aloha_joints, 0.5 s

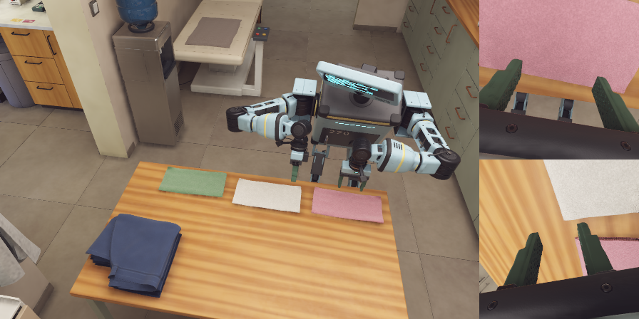R joints 123 58 -74 134 -102 95 -14, 461 -232 953, 42 1 -91, -91 4 -42, 40. L joints 126 15 -84 106 -85 96 -89, 428 7 914, 1 1 -100, -1 -100 -1, 80. Torso joints 331. Base. Camera 1504 -236 2033, -70 -16 -69, -22 98 0
[2.206, 0.266, -1.470, 1.857, -1.479, 1.676, -1.553, 0.72, 2.143, 1.011, -1.289, 2.332, -1.784, 1.657, -0.248, 0.37, 0.331, 0.000, 0.000, 0.000]

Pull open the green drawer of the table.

[2.128, 0.281, -1.531, 1.833, -1.575, 1.618, -1.599, 0.72, 2.143, 1.011, -1.289, 2.332, -1.784, 1.657, -0.248, 0.37, 0.331, 0.000, 0.000, 0.000]
